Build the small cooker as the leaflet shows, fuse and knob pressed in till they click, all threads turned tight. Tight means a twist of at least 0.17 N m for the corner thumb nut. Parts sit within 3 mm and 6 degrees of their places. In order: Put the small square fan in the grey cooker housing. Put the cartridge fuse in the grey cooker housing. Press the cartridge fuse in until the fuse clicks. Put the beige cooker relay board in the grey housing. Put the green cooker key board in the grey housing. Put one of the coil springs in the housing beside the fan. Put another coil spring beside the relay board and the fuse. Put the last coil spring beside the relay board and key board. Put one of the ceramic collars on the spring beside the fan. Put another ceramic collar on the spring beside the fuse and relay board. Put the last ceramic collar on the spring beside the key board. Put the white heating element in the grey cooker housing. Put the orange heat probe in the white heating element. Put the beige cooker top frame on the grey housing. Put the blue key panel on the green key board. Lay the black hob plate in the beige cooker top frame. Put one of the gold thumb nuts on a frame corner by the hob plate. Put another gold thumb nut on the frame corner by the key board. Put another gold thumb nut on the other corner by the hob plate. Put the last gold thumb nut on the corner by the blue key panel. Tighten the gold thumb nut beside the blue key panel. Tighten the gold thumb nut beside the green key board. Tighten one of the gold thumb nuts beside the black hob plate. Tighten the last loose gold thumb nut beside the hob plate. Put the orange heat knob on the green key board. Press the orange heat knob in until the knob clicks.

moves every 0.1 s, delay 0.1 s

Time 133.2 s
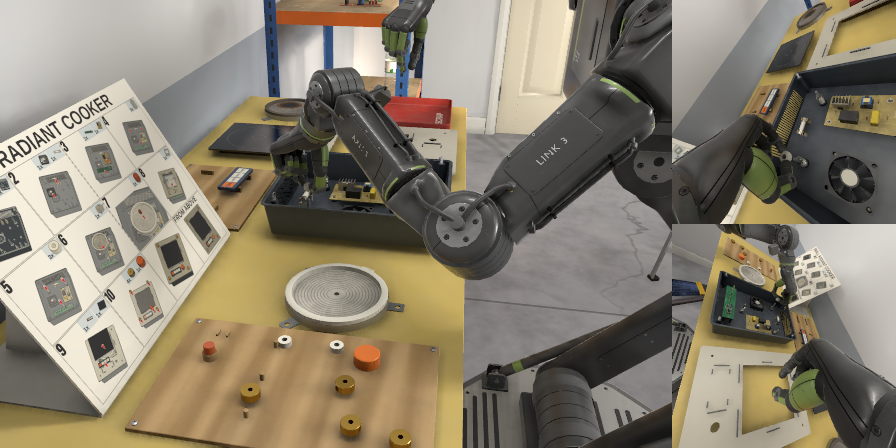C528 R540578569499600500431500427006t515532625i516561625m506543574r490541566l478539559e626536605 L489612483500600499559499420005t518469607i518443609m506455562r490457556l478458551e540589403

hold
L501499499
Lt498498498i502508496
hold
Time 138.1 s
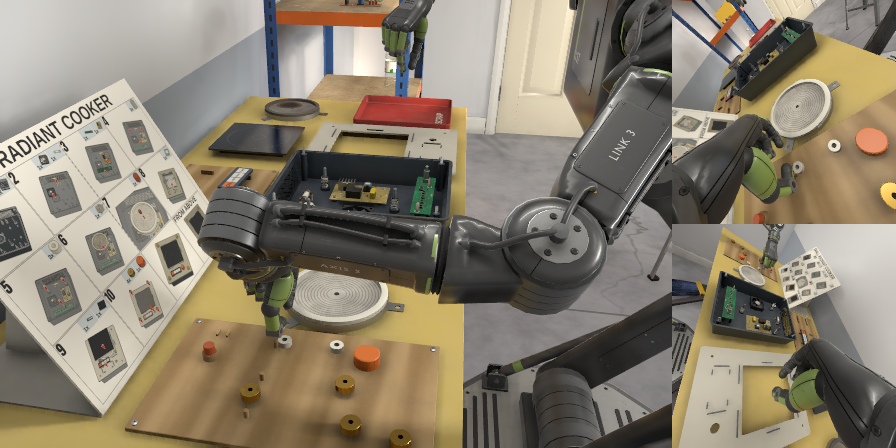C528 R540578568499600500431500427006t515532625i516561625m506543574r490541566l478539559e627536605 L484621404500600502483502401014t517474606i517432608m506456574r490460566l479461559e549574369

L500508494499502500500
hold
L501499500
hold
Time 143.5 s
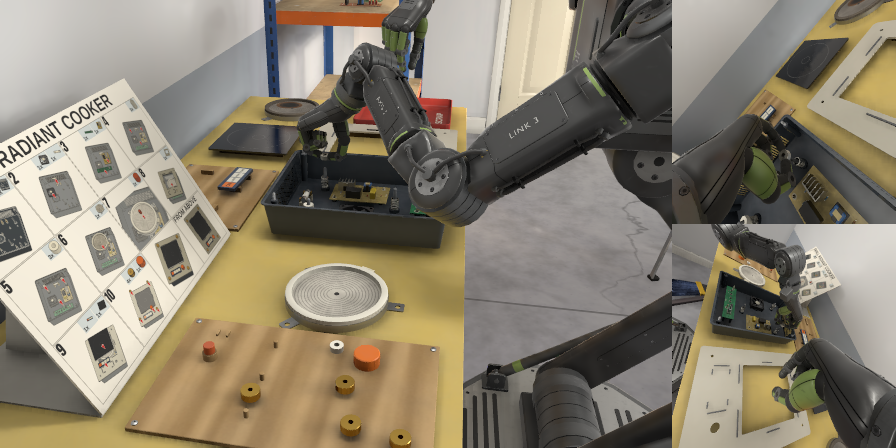C528 R540578568499600500431500427006t515532625i516561625m506543574r490541566l478539559e626536605 L496613517500600500587500451005t518468607i518440608m506455563r490457556l478459551e540588435

hold
hold
L500502497
L499505496e499499497
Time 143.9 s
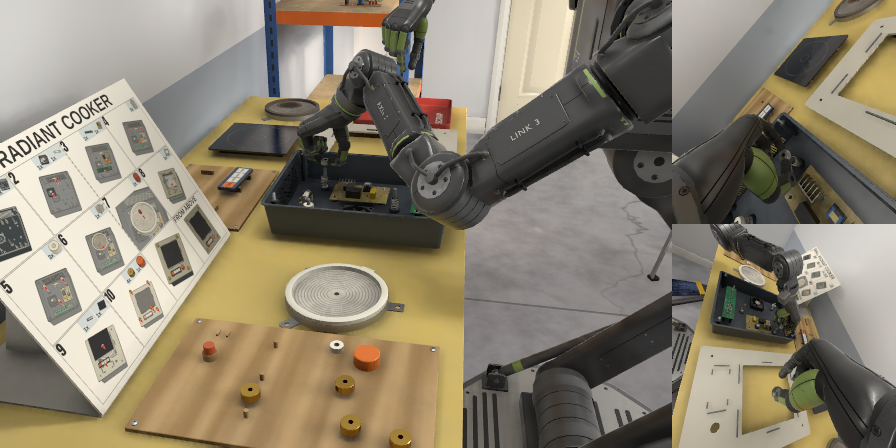C528 R540578569499600500431500427006t515532625i516561625m506543574r490541566l478539559e626536605 L496614517500600500587500451005t518468607i518440608m506455563r490457556l478459551e541589435

L500507497e499499497
L500506499500500500500e500501500
L501509499
L501510499
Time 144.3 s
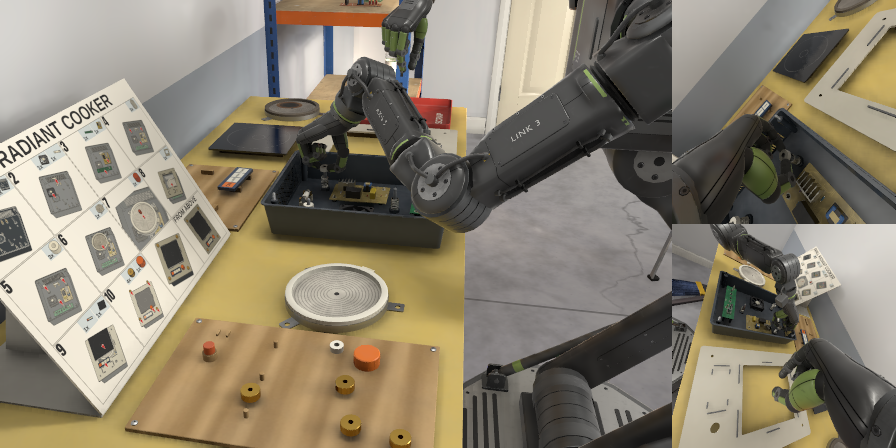C528 R540578568499600500431500427006t515532625i516561625m506543574r490541566l478539559e626536605 L496618516501600500587499451005t518468607i518440608m506455563r490457556l478459551e541589434

L501507499
hold
hold
hold
Lt500498499i501503499
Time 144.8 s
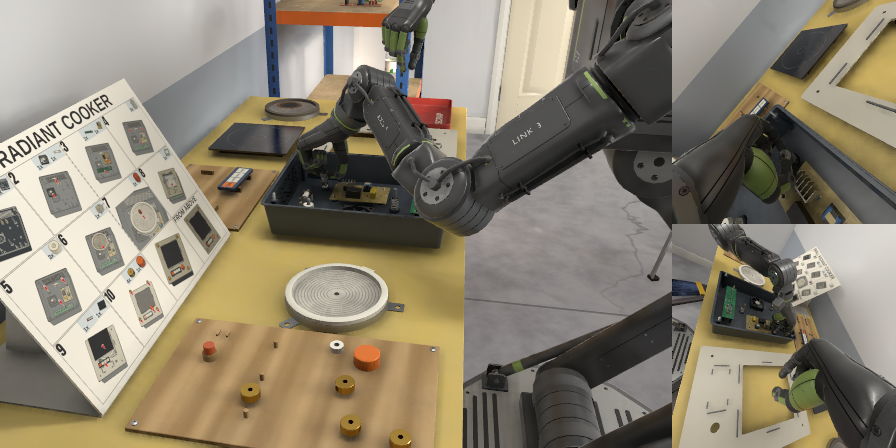C528 R540578569499600500431500427006t515532625i516561625m506543574r490541566l478539559e626536605 L496620516501600500587499451005t518468607i518440608m506455563r490457556l478459551e542590433

Lt499500500i500501500
Lt500502500i500498500
Lt500505500i499496499
Lt500507500i499493499m500501503r500501502l500501501
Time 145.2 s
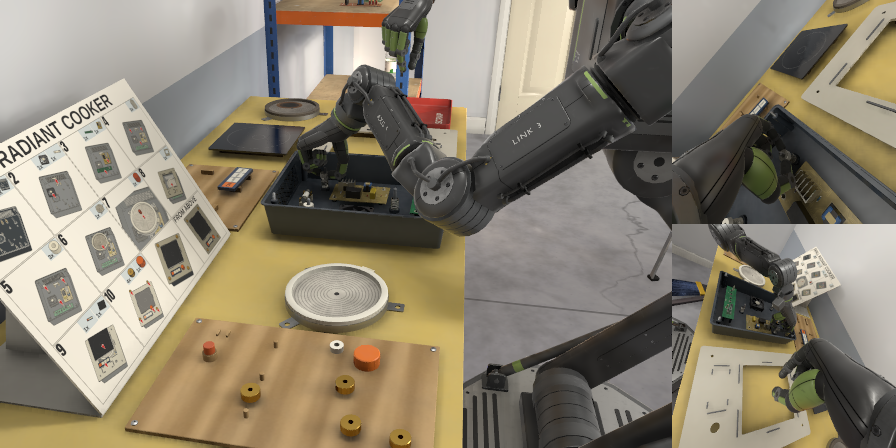C528 R540578569499600500431500427006t515532625i516561625m506543574r490541566l478539559e626536605 L496620516501600500587499451007t517469607i518439608m506455563r490457556l478459551e542590433

Li499493500m500500506r500500504l500502505
Lt500502500i500496500m500500506r500501503
Li500499500m500500506r500502506
Lm500501505r500502505
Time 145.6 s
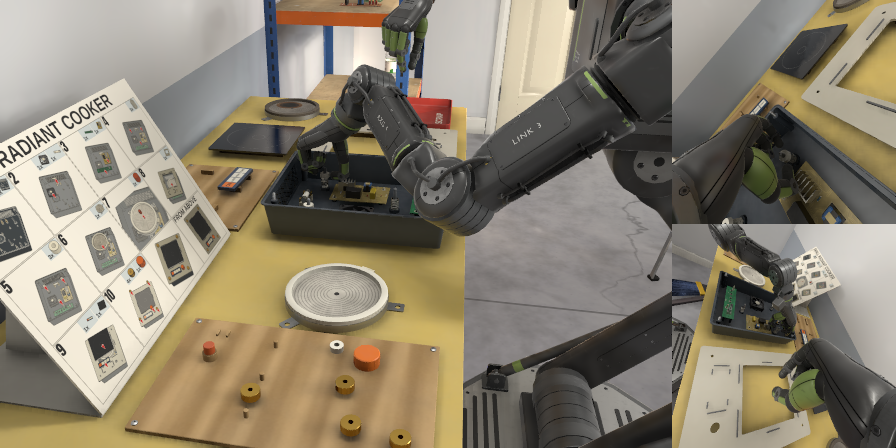C528 R540578569499600500431500427006t515532625i516561625m506543574r490541566l478539559e626536605 L496620516501600500587499451016t518475607i518432608m506456569r490458560l478461555e542590433

Lm500501504r500500503l501500502
L501492499m500500503r500500502
L501480499r500500502
L501475491500504500500l500500502
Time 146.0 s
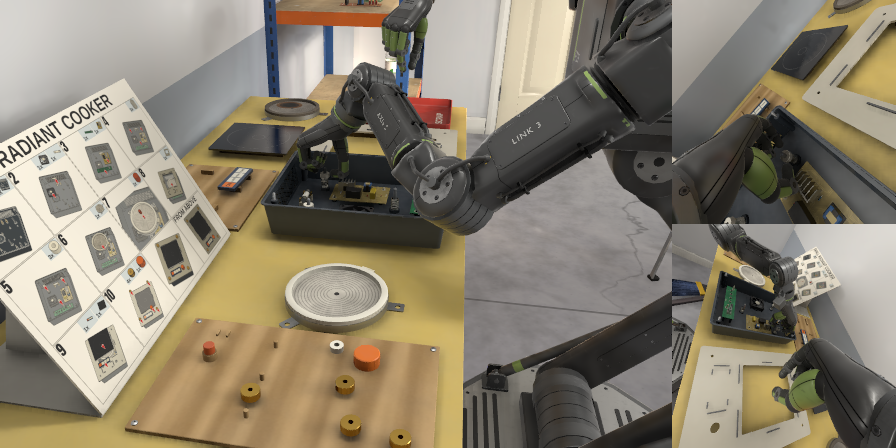C528 R540578569499600500431500427006t515532625i516561625m506543574r490541566l478539559e626536605 L496618516501600500587499451015t518474607i518432607m506456574r490459564l479461557e541590434

L502481477500510500500
L502488465500515500500l500500502
L503494460500518499500
L503496459500519499500
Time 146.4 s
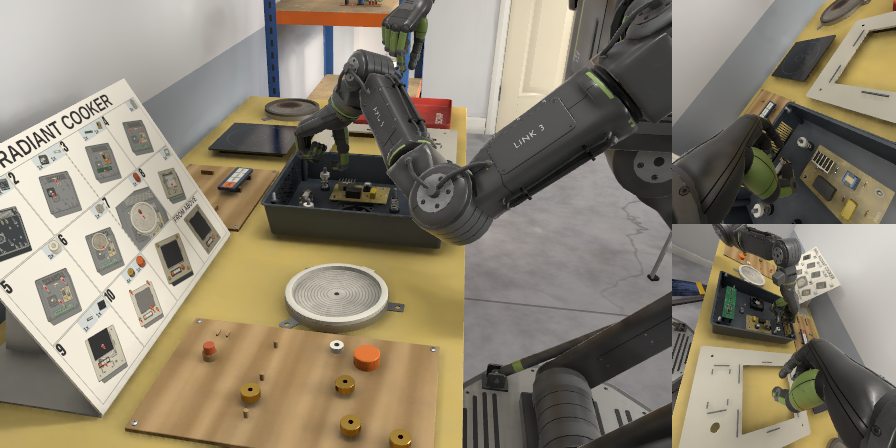C528 R540578569499600500431500427006t515532625i516561625m506543574r490541566l478539559e626536605 L496611506500600500578500437015t518474607i518432607m506456574r490459566l478461559e539589425

L503497459500519500500
L502497459500519500500
L502497459500518499500
L502497458500518499500
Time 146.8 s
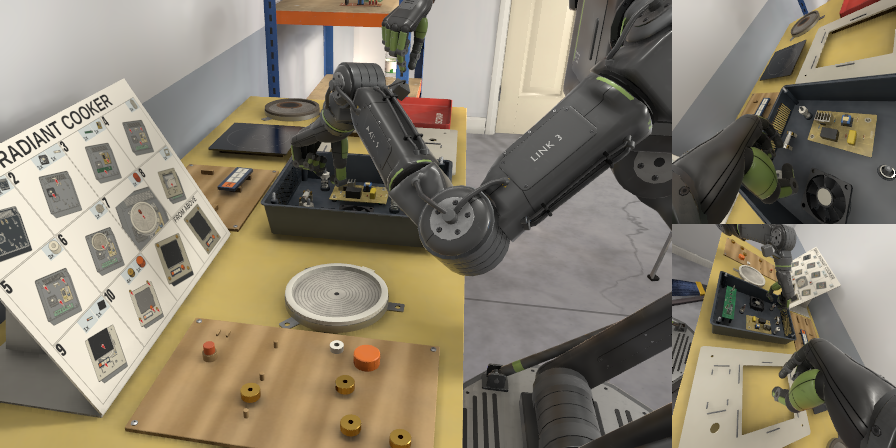C528 R540578569499600500431500427006t515532625i516561625m506543574r490541566l478539559e626536605 L497610488500600499557500418015t518474607i518432607m506456574r490459566l478461559e539588406

L503497458501519500500
L503497458500519500500
L502497459500519499500
L502497459500519499500
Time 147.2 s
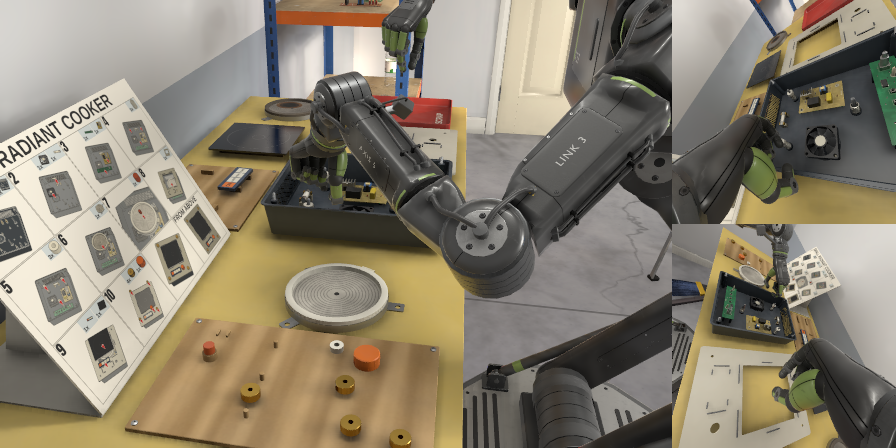C528 R540578568499600500431500427006t515532625i516561625m506543574r490541566l478539559e626536605 L498609471500600500532500405015t518474607i518432607m506456574r490459566l478461559e542584389

L503498459500518500500
L503498459500518500500
L502497459500519500500
L502497458500519500500
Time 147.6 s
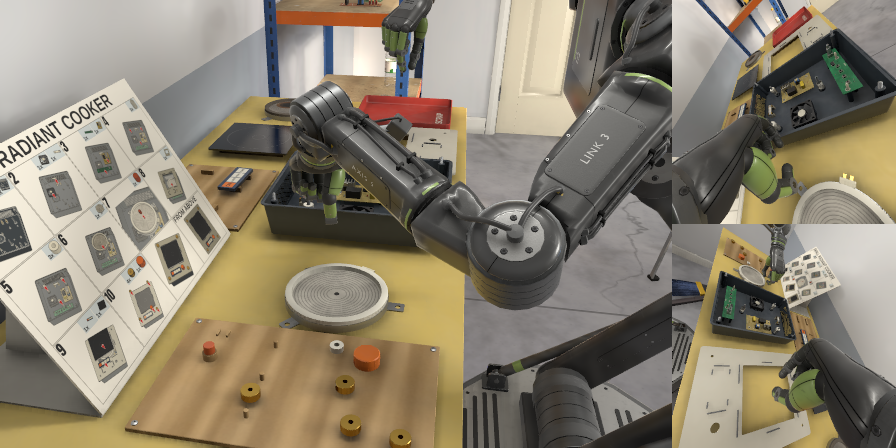C528 R540578569499600500431500427006t515532625i516561625m506543574r490541566l478539559e627536605 L499608453500600500505500400015t518474607i518432607m506456574r490459566l478461559e545579377

L503497459500519500500
L503497459500519499500
L502497459500519500500
L502497458499519500500
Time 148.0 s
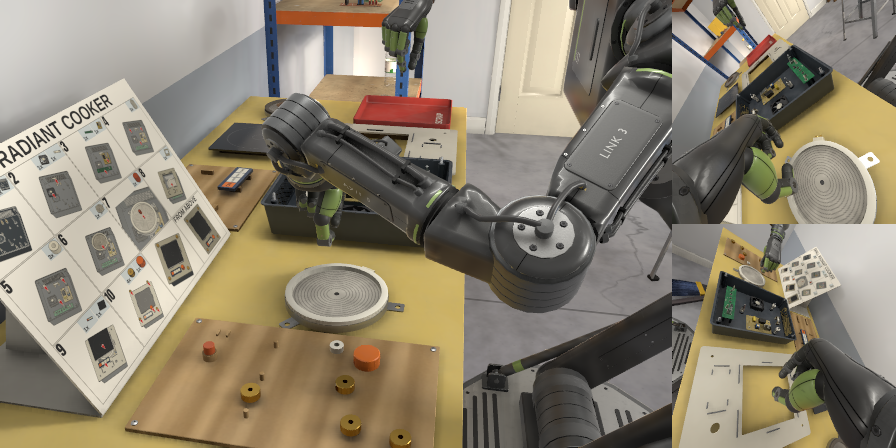C528 R540578568499600500431500427006t515532625i516561625m506543574r490541566l478539559e627536605 L499607435500600501476501403015t518474607i518432607m506456574r490459566l478461559e548575370

L503498459499519500500
L503498459500519500500
L502499459500519500500
L502503460499519500500
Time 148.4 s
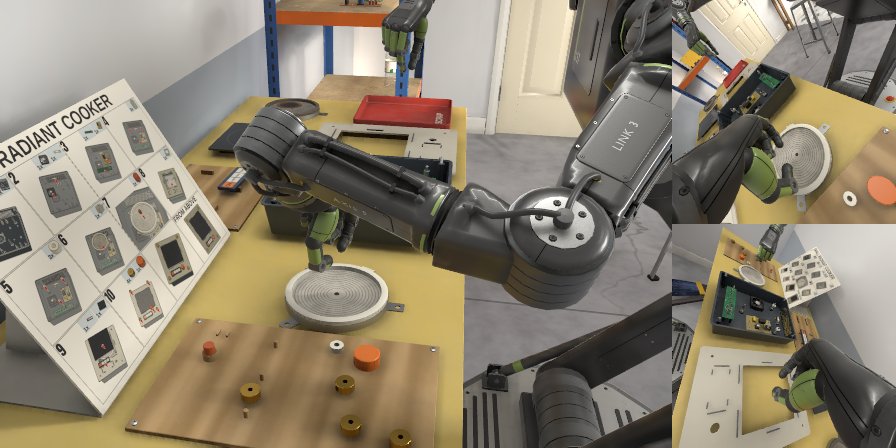C528 R540578568499600500431500427006t515532625i516561625m506543574r490541566l478539559e626536605 L500607418500600501450501413015t518474607i518432607m506456574r490459566l478461559e549570366

L503510460499518500500e501487492
L503519466500516500500e501488493
L502527474500512500500
L501532484499508500500
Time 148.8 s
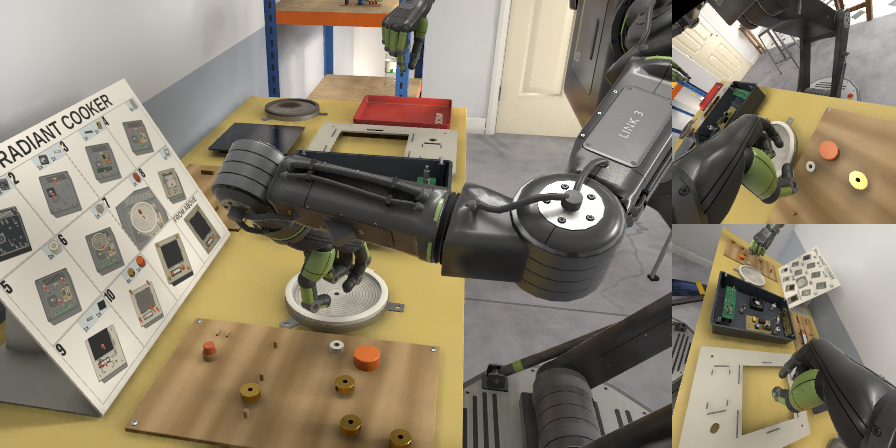C528 R540578568499600500431500427006t515532625i516561625m506543574r490541566l478539559e626536605 L501613402500600501430501429015t518474607i518432607m506456574r490459566l478461559e549566363

L501529493
L501520498
L501508500500500501500
L501501500
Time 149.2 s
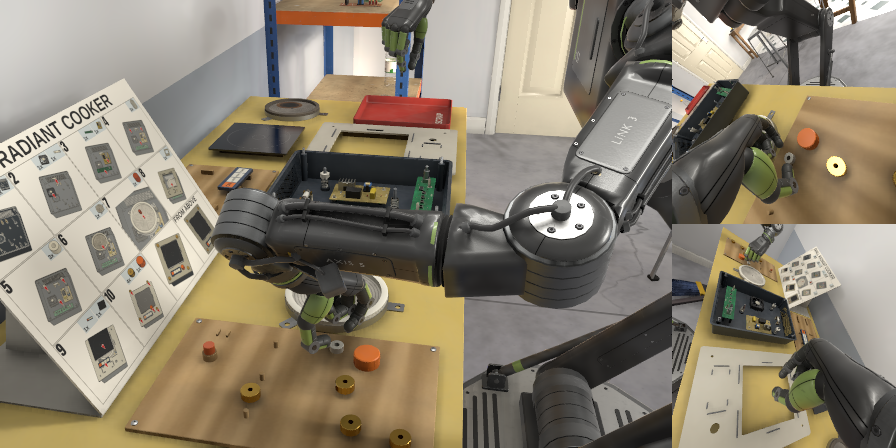C528 R540578568499600500431500427006t515532625i516561625m506543574r490541566l478539559e627536605 L501624399501600500427500432015t518474607i518432607m506456574r490459566l478461559e549569365

hold
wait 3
L500499501
hold
hold
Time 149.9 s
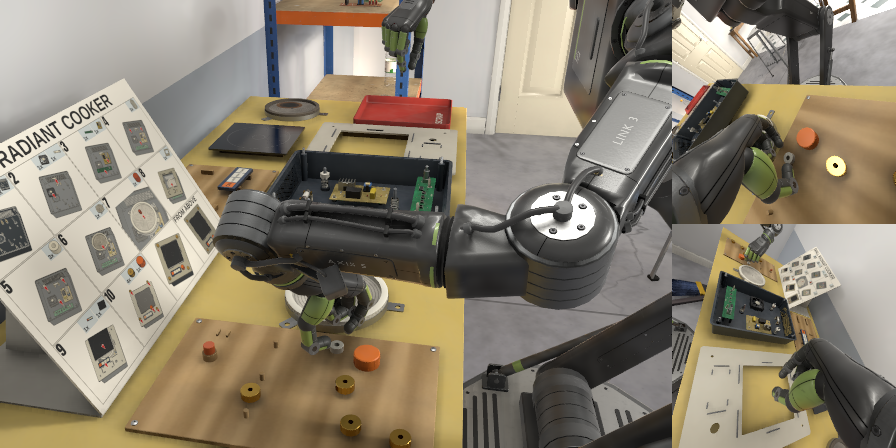C528 R540578568499600500431500427006t515532625i516561625m506543574r490541566l478539559e627536605 L501624399500600500427500432015t518474607i518432607m506456574r490459566l478461559e550569365

L501499500
hold
L501500500t499501500i499499500
L501504500
L500507500501501500500
L500509500i500499500
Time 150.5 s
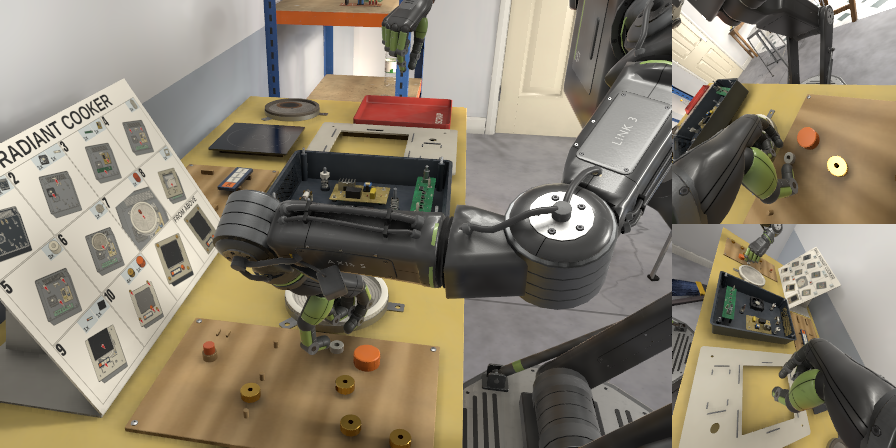C528 R540578568499600500431500427006t515532625i516561625m506543574r490541566l478539559e627536605 L501625400500600500427500432016t517475607i517432607m506456574r490459566l478461559e550569365

L500508499
hold
L501500500
hold
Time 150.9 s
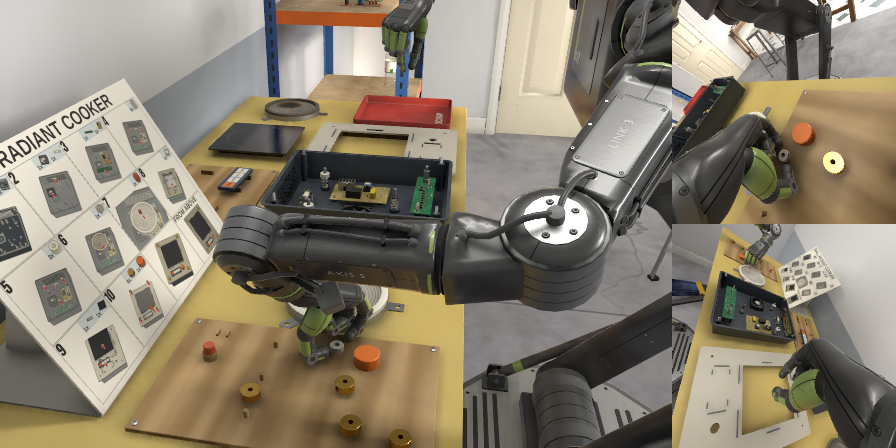C528 R540578568499600500431500427006t515532625i516561625m506543574r490541566l478539559e627536605 L501628400500600501426501433017t517475607i517431608m506456574r490459566l478461559e549571366

hold
Lt501495500i501505500
hold
Li500505500
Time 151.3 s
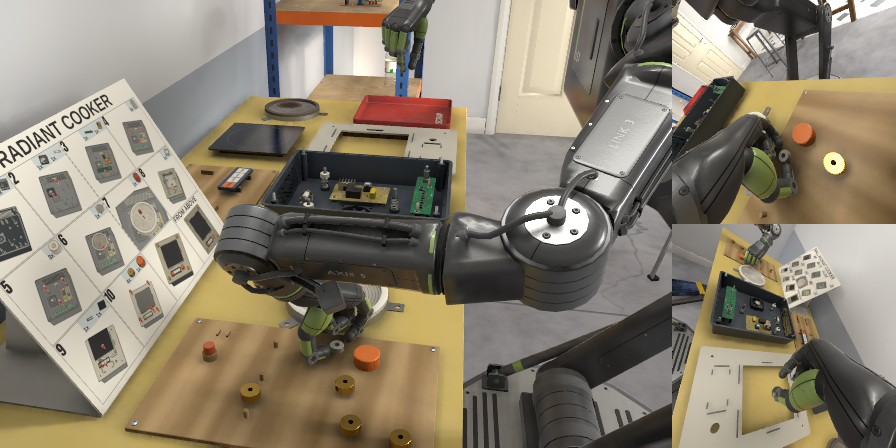C528 R540578568499600500431500427006t515532625i516561625m506543574r490541566l478539559e627536605 L501628400500600501426501433013t517473607i518433608m506456574r490459566l478461559e549571366

Li500505500
Lt500499500i500505500
Lt500499500i501505500
Lt500497500i501505500
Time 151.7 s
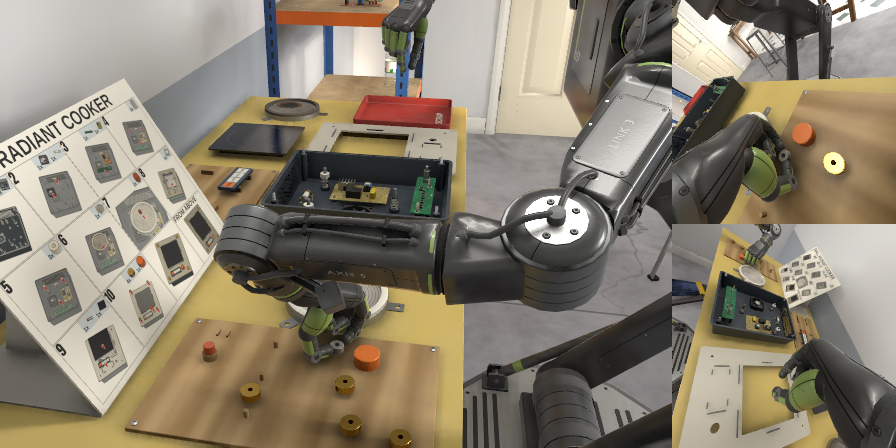C528 R540578568499600500431500427006t515532625i516561625m506543574r490541566l478539559e627536605 L501628400500600501426501433007t518470607i518439608m506456574r490459566l478461559e549571366

Lt500500499i500501499
Lt500498498i500502498m500500498r500500499l500500499
Lt500496497i500503497m500500497r500500497l501500497
Lm500500497
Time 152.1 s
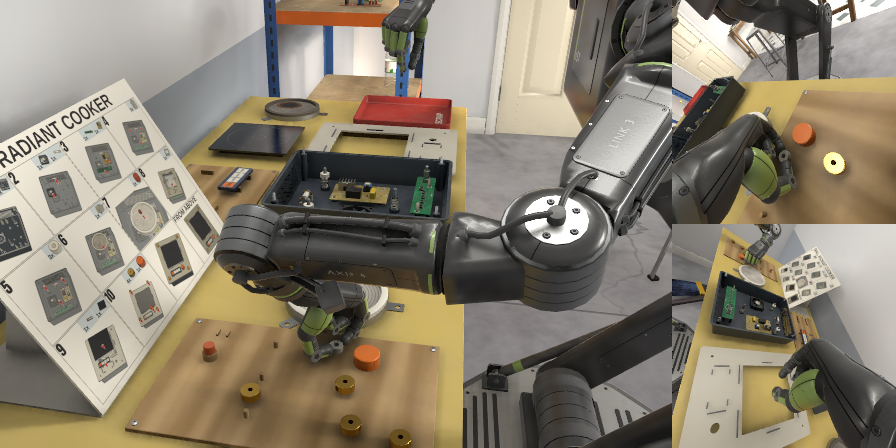C528 R540578568499600500431500427006t515532625i516561625m506543574r490541566l478539559e627536605 L501628400500600501426501433006t517469606i518440607m506456573r490459565l478461559e549571366

L500496500t501496499i501504499m500500497r500500497
L501492500i501505499m500500497r500500497l501500498
L501486502500499500500m500500497l501500498
L503482506500498500500m500500497r500500497l500500498
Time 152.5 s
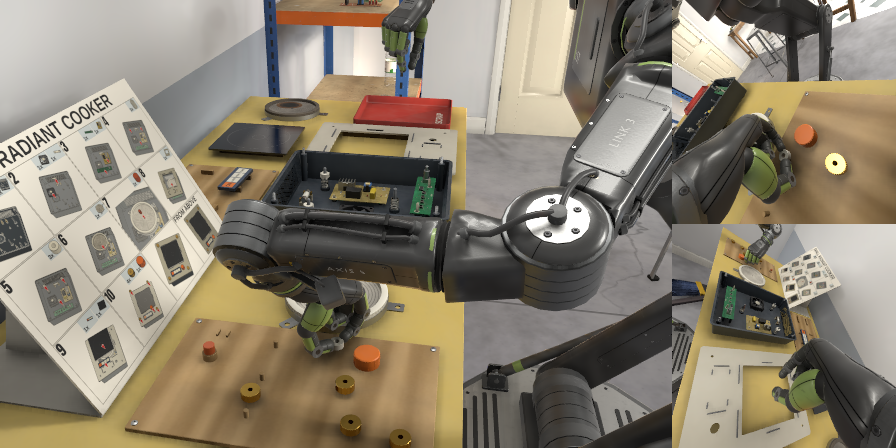C528 R540578568499600500431500427006t515532625i516561625m506543574r490541566l478539559e627536605 L501626400500600501426501432005t518468606i518440608m507456569r490460561l479461556e549570366

L506483520500493500500m500500497r500500497l500500498
L511487535500489500500
L513488545500486500500t500497498m500500497r500499497l500499498
L515488550501484499500e504504499
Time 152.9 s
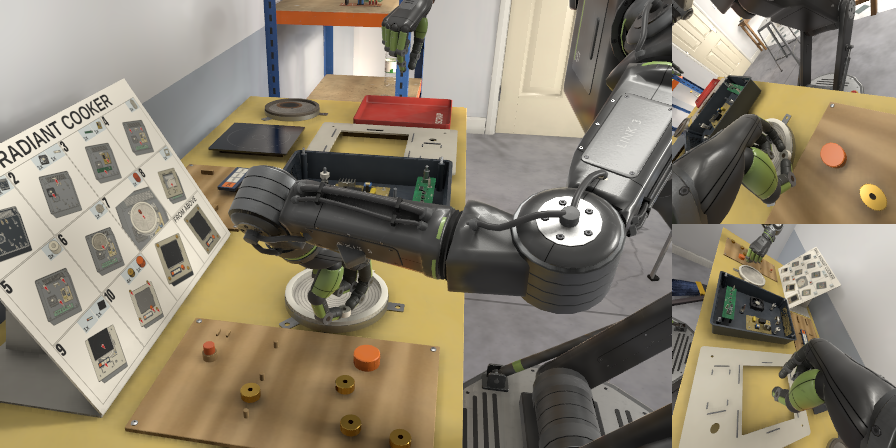C528 R540578568499600500431500427006t515532625i516561625m506543574r490541566l478539559e627536605 L504620410500600500435500424004t518468606i518440608m507456566r490460558l479461553e551570364

L515487552501483499500
L515488551500483500500m500499498r499499499l500499499
L515488551500483500500
L515487551501483499500
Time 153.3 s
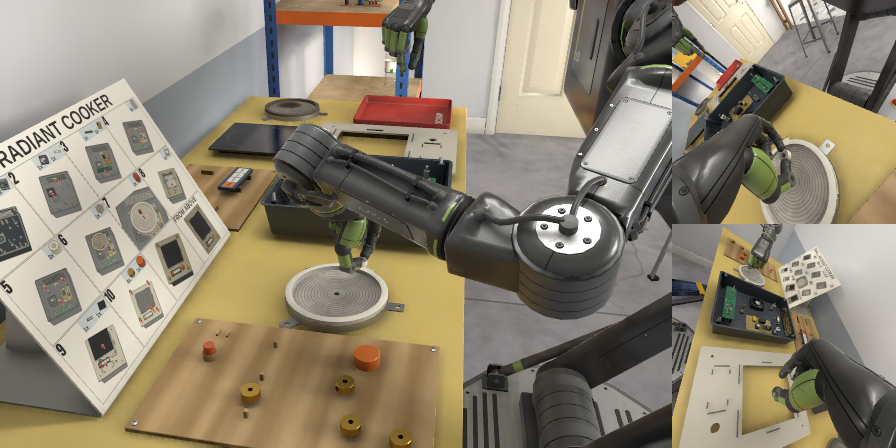C528 R540578568499600500431500427006t515532625i516561625m506543574r490541566l478539559e626536605 L510614433500600500455500411005t518467606i518440608m507455563r490458557l478459552e552572365

L515487551501483499500r500498499l500499499
L515487551501483500500
L515488551501484500500
L515488551500484500500
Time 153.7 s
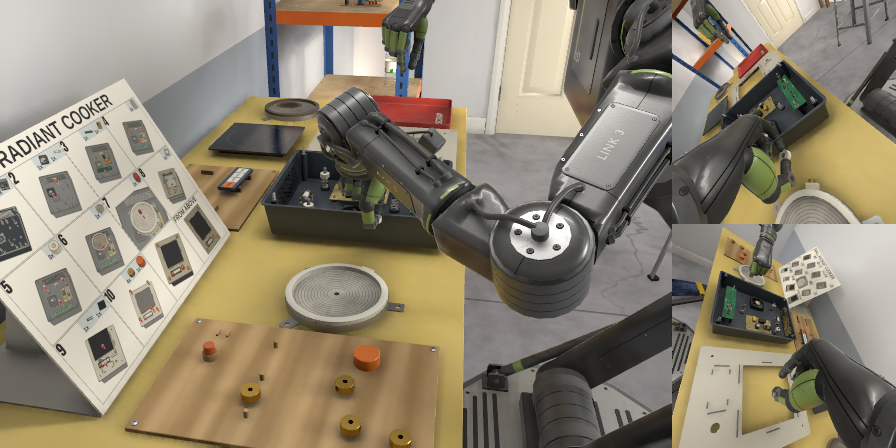C528 R540578568499600500431500427006t515532625i516561625m506543574r490541566l478539559e626536605 L516609455500600500479500402005t518467606i518440608m507455563r490457556l478458551e549576370

L514487551500483500500
L515487551501483500500
L515490550501484500500
L514494547500484500500
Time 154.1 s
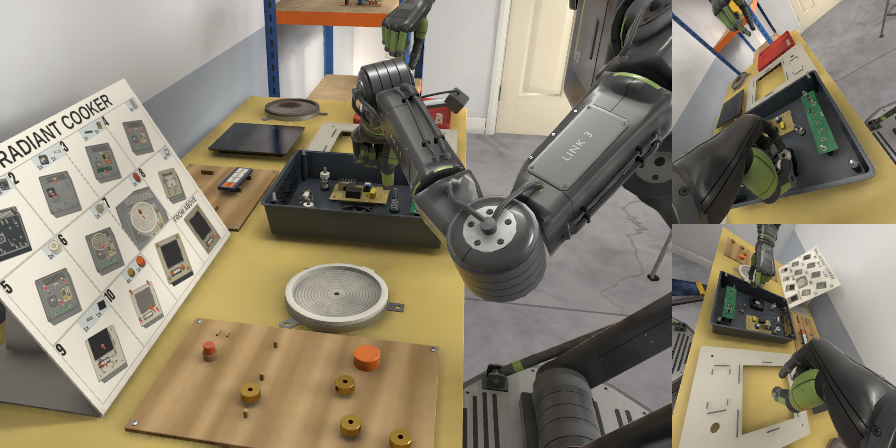C528 R540578569499600500431500427006t515532625i516561625m506543574r490541566l478539559e626536605 L523604477500600501503501400005t518467606i518440608m507455563r490457556l478458551e543581384

L512506538500487500500
L509517528500491500500
L505524514500494500500
L502522504
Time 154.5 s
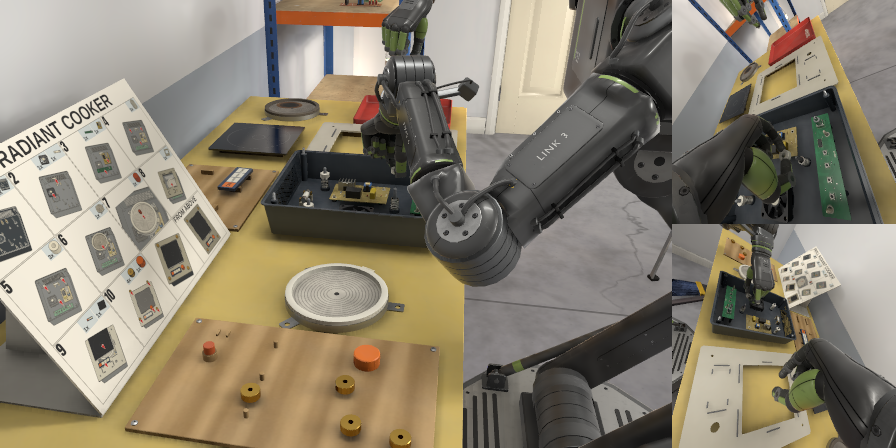C528 R540578569499600500431500427006t515532625i516561625m506543574r490541566l478539559e626536605 L527608493501600500520500402005t518467606i518440608m507455563r490457556l478458551e540587399

L501513500
L501504499
hold
hold
L500503498
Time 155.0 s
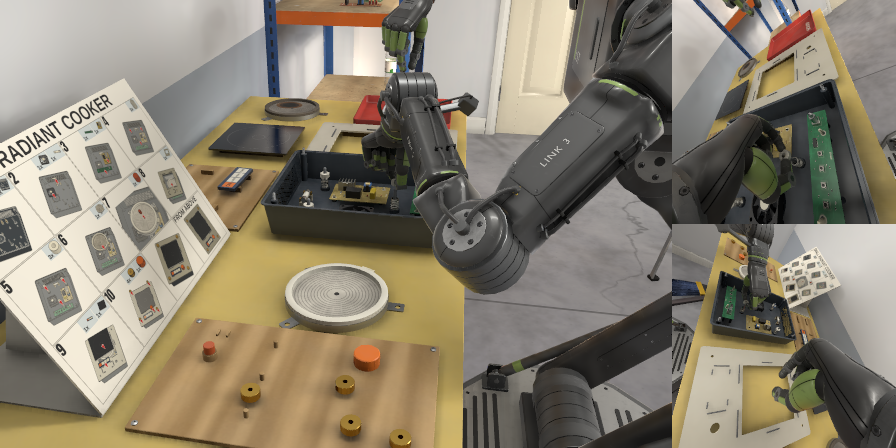C528 R540578568499600500432500427006t515532625i516561625m506543574r490541566l478539559e626536605 L527614493500600500522500402005t518467606i518440608m507455563r490457556l478458551e543590399

L499506498
L500507498
L501507499
L501509499
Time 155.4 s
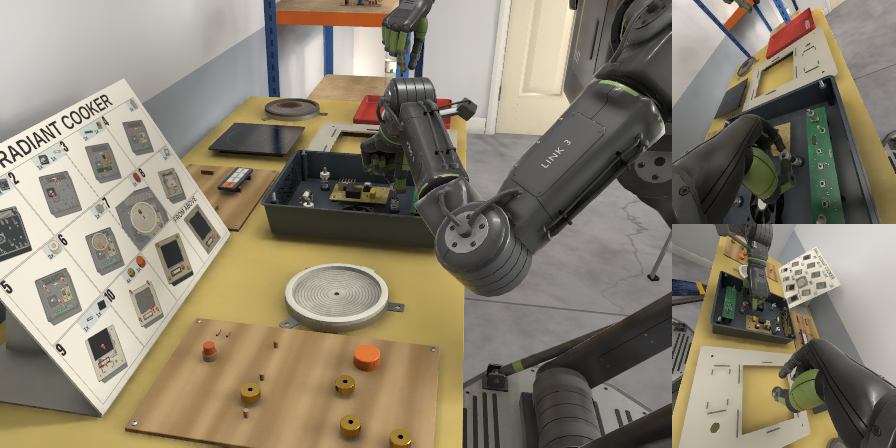C528 R540578569499600500431500427006t515532625i516561625m506543574r490541566l478539559e626536605 L527616493500600500522500402005t518467606i518440608m507455563r490457556l478458551e543590398

L500510499
L500506499
hold
hold
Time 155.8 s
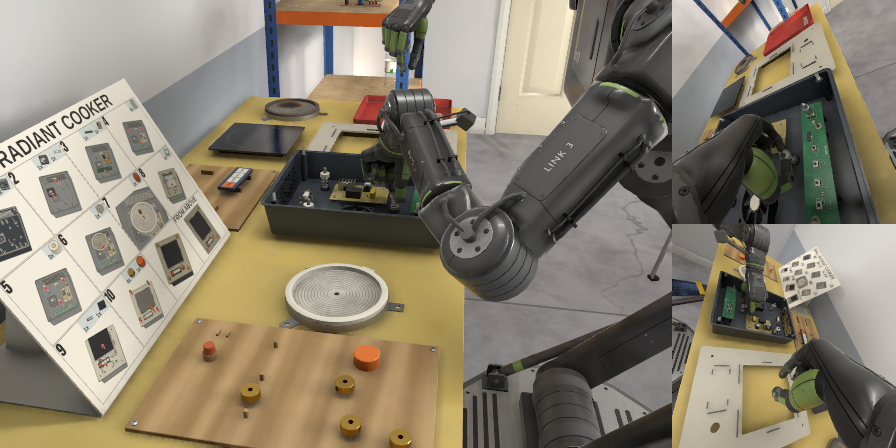C528 R540578569499600500431500427006t515532625i516561625m506543574r490541566l478539559e626536605 L527620493500600500522500402005t518467606i518440608m507455563r490457556l478458551e545591398

Lt500498499
Lt500499500i500501499
Lt500501500i500499500
Lt500503500i500497500
Lt500505500i500495500
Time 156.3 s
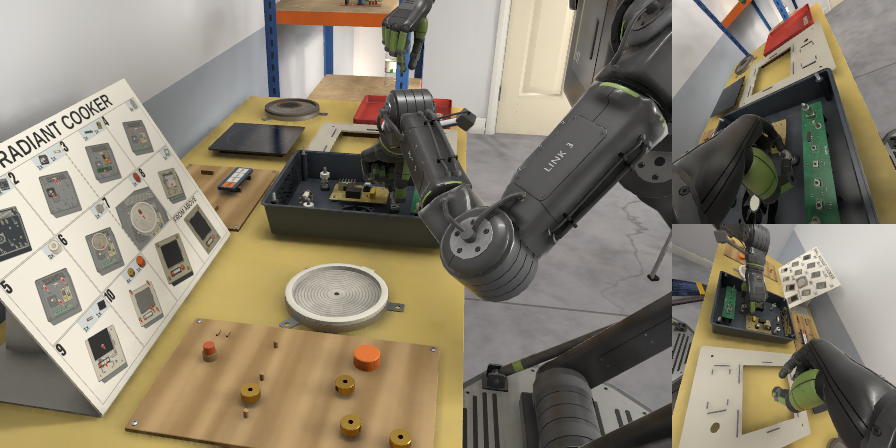C528 R540578569499600500431500427006t515532625i516561625m506543574r490541566l478539559e626536605 L527620493500600500522500402006t518468607i518440608m507455563r490457556l478458551e545591398

Lt499508501i499492500m500501505r500502504l500502504
Lt499504500i499495500m500501506l500501503
Lm500500506r500502507l501502506
Lt500499499m500500506r500501504
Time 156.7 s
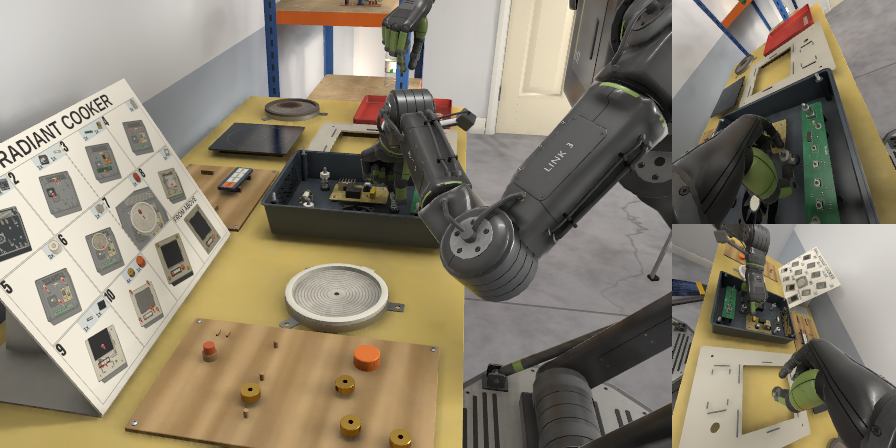C528 R540578569499600500431500427006t515532625i516561625m506543574r490541566l478539559e626536605 L527620493500600500522500402016t517475607i518432608m507456566r490458559l478460553e545591398

Lm500500505r500500504l500500503
L500498499t500499500m500501504r500500502l500500502
L500491499r500500502l500500502
L501482499m500500501r500500502
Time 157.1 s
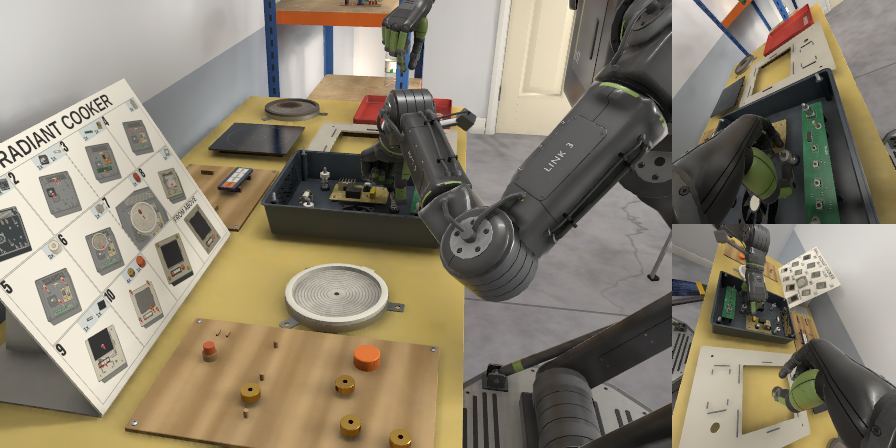C528 R540578569499600500431500427006t515532625i516561625m506543574r490541566l478539559e626536605 L527620493500600500522500402015t517474606i517432608m507456573r490459564l478460557e545591398

L501479499
L501481499r500501501
L500489499l501501501
hold
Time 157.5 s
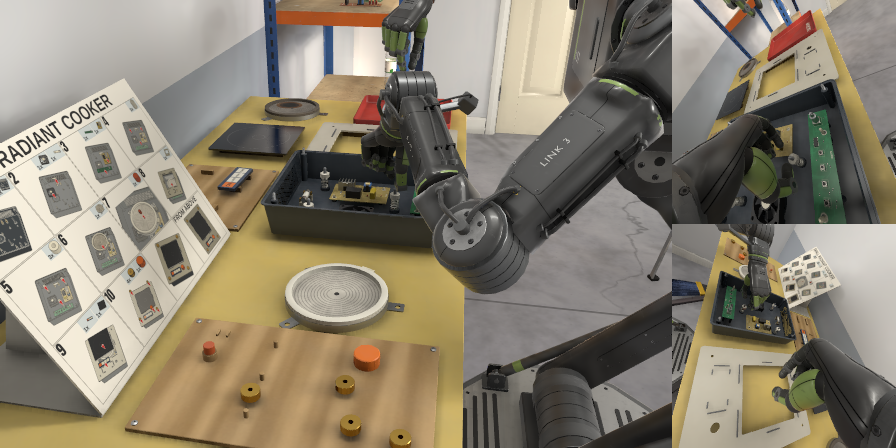C528 R540578569499600500431500427006t515532625i516561625m506543574r490541566l478539559e626536605 L527612493500600500522500402015t517474607i517432608m507456574r490459565l478460559e542589399

hold
L501499499
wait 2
Lt500501501i499499502
Lt501506508i498492510
Lt501520516i497477516
Lt500531515i498470513
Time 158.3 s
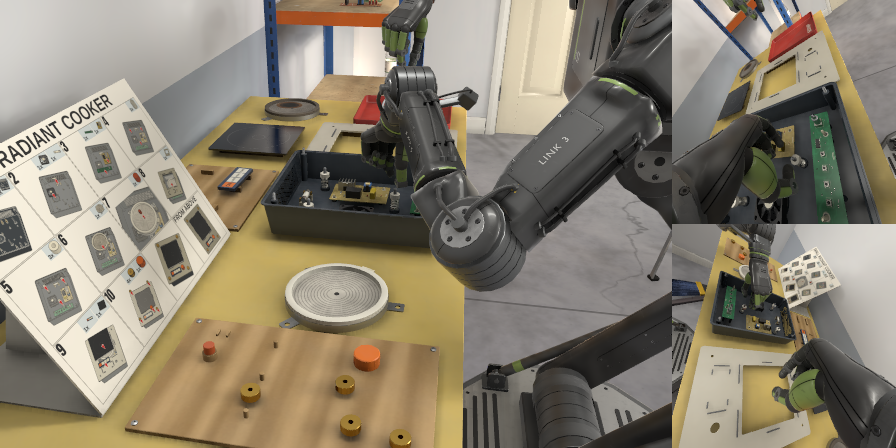C528 R540578569499600500431500427006t515532625i516561625m506543574r490541566l478539559e626536605 L527611493500600500522500402020t518477611i516427615m507456574r490460566l479461560e542589399

Lt498530509i500475506
Lt498520501i501485499
Lt498509499
hold
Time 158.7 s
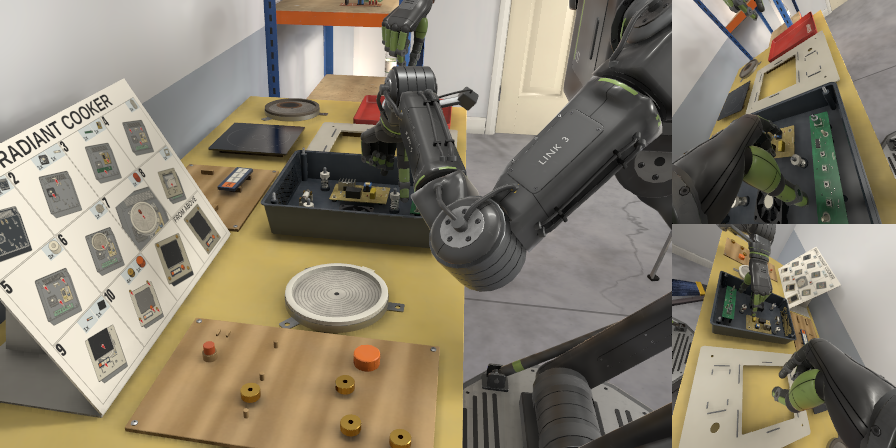C528 R540578569499600500431500427006t515532625i516561625m506543574r490541566l478539559e626536605 L527611493500600500522500402069t516510624i515397624m507456574r490460566l479461560e542589399

Li500498500
hold
hold
hold
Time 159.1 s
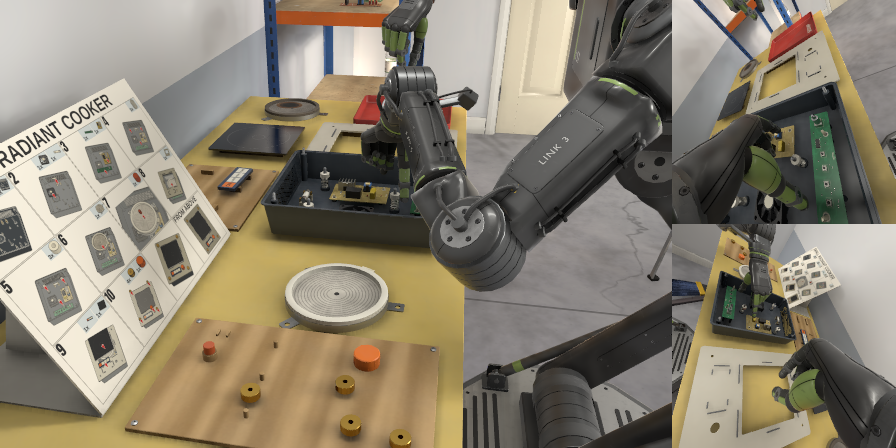C528 R540578569499600500431500427006t515532625i516561625m506543574r490541566l478539559e626536605 L527611493500600500522500402072t515512623i515394623m507456574r490460566l479461560e542589399

R498495491499502500500t500489500i499512500 L500488498t500489501i500512502
R495493480499504500500 L499478495501498500500
R491498467498507499500 L497473485502494499500t499486501i500513501
R488506457497510499500 L493477474502489499500t499488500i500511500
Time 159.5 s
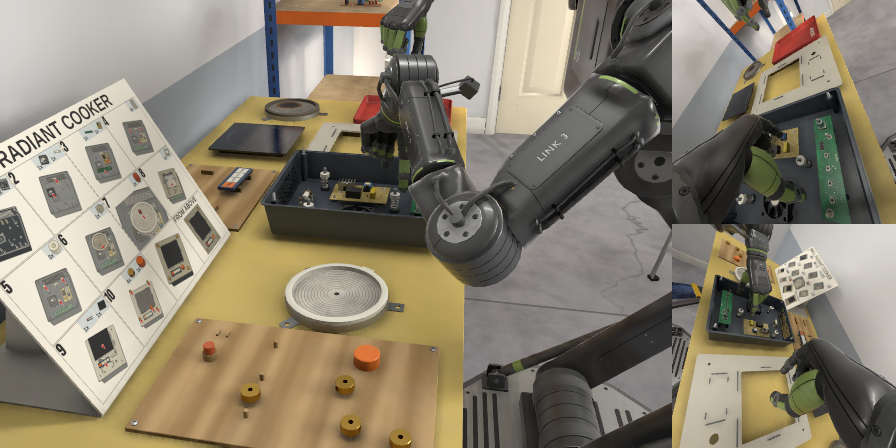C528 R538577563499600499428499430020t515523625i515571625m506543574r490540566l478539559e625536605 L526605492500600501524501403056t515502624i515405626m507456574r490460566l479461560e540587399

R486510450497511499500i500501500e470503500 L490487467503486498500t500488500i500511500
R486511448497511499500e465502499 L490498463503484497500t500488500i500511500
R486511448496511499500 L490504462503484497500t500489500i500511500
R486512448496512498500 L490506462503484498500t500499500i500503500
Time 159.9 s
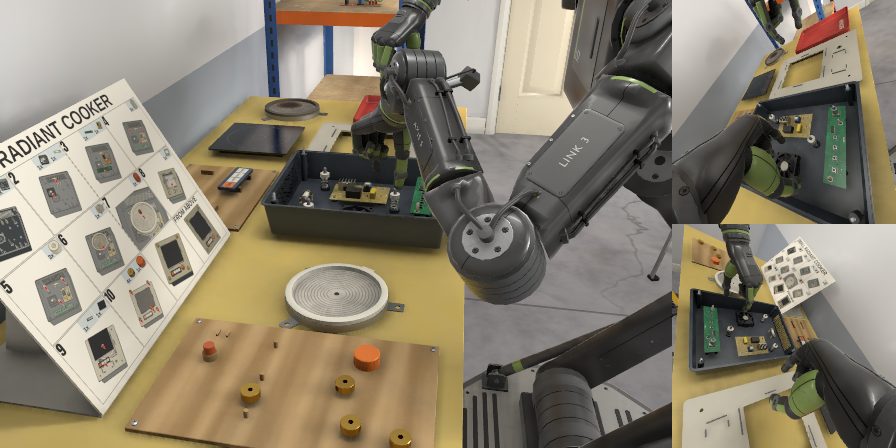C528 R531582542501600494418497442023t515521625i515573625m506543574r490541566l478539559e612537605 L522601478503600506544504410035t515488625i515419626m507456574r490460566l479461560e544585387

R486512448496512498500 L489506462503483498500t501495499i501506499l500499499
R486512447496512499500 L489507461503483497500t500498500i500504500l500499500
R485512448496512499500 L489507462503484497500
R486512448497512499500e447513473 L490507462503484498500t499500500i499500500
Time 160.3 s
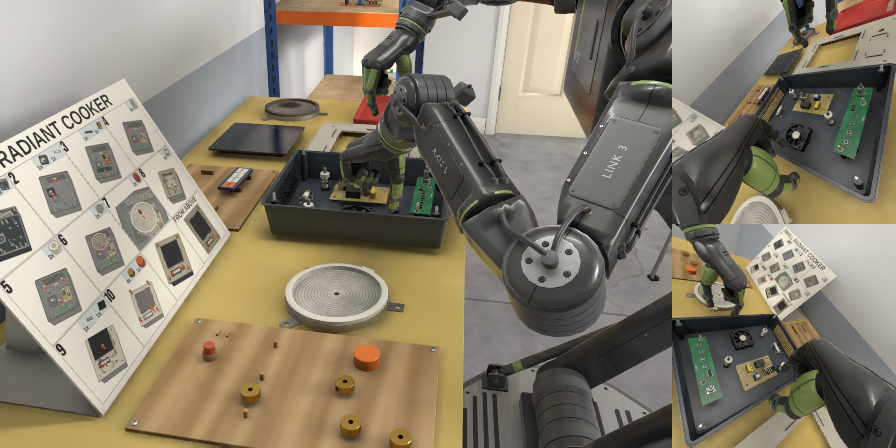C528 R525587520501599488410496457023t515521625i515573625m506543574r490540566l478539559e591542601 L517605462505599511565505424027t515483624i515426625m507456574r490460566l479461559e554584372

R486512449497512499500e449514468 L490507462503483498500t501491499i501508499m500500499r500500499l500500499
R486511449496512499500e452517462 L490507462503483498500t500497500i500501500m500500501r500499500l500501500
R486512449496512499500e456520458 L490507462503484498500t501493499i501508499m500500499r500500499l500500499
R486512449497512499500e459518454 L490507462503484497500t499502500i499497500m500500501r500500501l500500501
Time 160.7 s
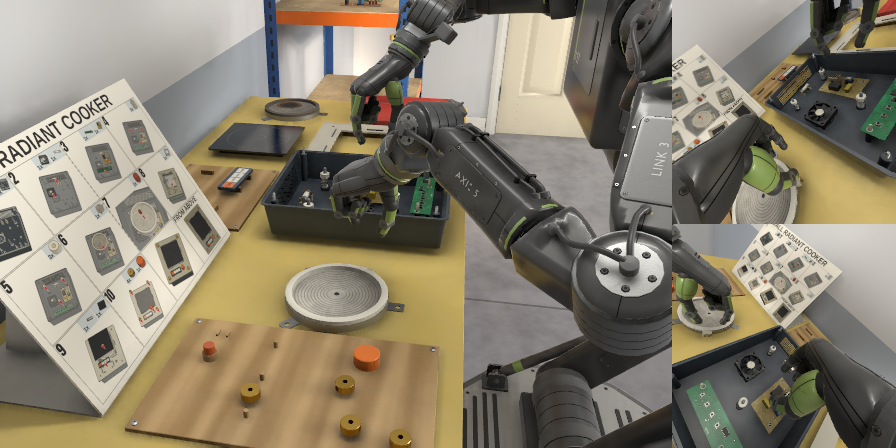C528 R518593497501598483404496474023t515521625i515573625m506543574r490540566l478539559e569548587 L512608445505598517582506443020t515478624i515429625m507456574r490460565l479461559e565578360

R486512450497512499500e464517451 L490506463503483497500
R486512450496512499500e469516449 L490506463503483498500
R486512449496512499500 L490507463503483498500
R486512450496512499500 L490507463503484498500
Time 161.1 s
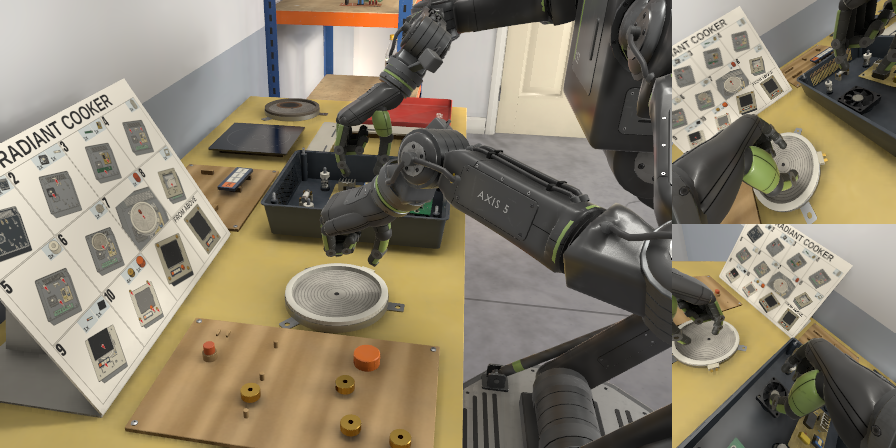C528 R511598475500597477400498492023t515521625i515573625m506543574r490540566l478539559e553556566 L507611429504597523593505465023t515479624i515427625m507456574r490460566l478461560e575569350

R487513452496511500500 L490506463503484498500
R488516455497510500500e490513450 L490506464503484498500
R491524464498508500500e495512458 L491506467502485498500
R493530475498506500500 L493506472502487498500
